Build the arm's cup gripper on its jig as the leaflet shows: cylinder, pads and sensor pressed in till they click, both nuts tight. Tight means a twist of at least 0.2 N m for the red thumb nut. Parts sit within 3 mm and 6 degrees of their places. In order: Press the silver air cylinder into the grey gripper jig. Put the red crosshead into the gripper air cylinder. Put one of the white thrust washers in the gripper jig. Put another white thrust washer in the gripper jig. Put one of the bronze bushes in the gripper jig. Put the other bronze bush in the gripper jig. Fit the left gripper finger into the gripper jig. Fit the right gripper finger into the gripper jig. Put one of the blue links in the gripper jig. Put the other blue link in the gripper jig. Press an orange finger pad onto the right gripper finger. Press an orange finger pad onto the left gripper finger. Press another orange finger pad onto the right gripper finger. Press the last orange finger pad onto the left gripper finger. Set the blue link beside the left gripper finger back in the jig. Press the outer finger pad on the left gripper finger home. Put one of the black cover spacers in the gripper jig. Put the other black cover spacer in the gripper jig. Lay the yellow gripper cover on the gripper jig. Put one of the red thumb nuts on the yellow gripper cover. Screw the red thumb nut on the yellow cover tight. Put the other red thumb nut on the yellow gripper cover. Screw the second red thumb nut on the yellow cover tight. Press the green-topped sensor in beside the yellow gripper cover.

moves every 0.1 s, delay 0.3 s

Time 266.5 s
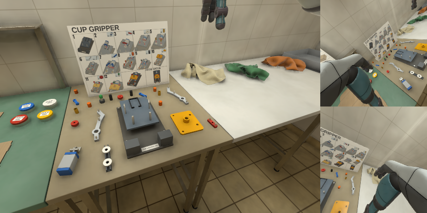C536 R536513369500600499503501600119t521486652i530630654m506630655e615532310 L406518304500600499497499400119t521514652i530370654m506370654e327524218

hold
B500498502
B500494508
B501488516
B501481524
B502476530
B502472536
B502468540
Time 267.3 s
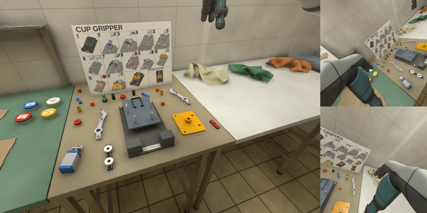C536 R536513369500600499503501600119t521486652i530630654m506630655e616532308 L406519304500600499498499400119t521514652i530370654m506370654e327524219

B503466544
B503465545
B503465545
B503465544
B503468541
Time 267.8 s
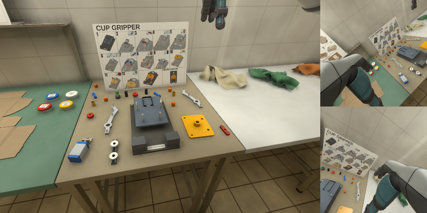C536 R536513369500600499503501600119t521486652i530630654m506630655e615532308 L406518304500600500497500400119t521514652i530370654m506370654e326524221

B502471537
B502476531
B501481525
B501486518
B500492510
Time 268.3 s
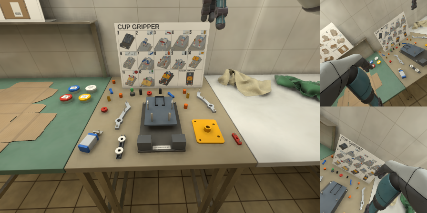C536 R536513369500600499503501600119t521486652i530630654m506630655e615532310 L406518304500600500497500400119t521514652i530370654m506370654e326524218

hold
hold
hold
hold
hold
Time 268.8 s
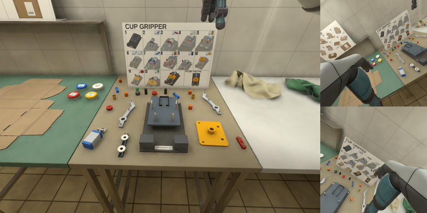C536 R536513369500600499503501600119t521486652i530630654m506630655e615532310 L406518304500600500497499400119t521514652i530370654m506370654e327524218

hold
hold
hold
hold
hold
